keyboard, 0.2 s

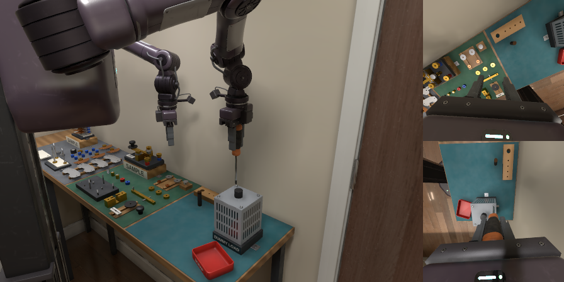R 71 347 879, 0 100 0, 62 0 78, 29. L -159 401 1069, 0 100 0, 24 0 -97, 44. Base. Camera 647, 0 36 93, 100 1 0

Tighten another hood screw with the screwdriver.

R> a1 s1 q23 x29
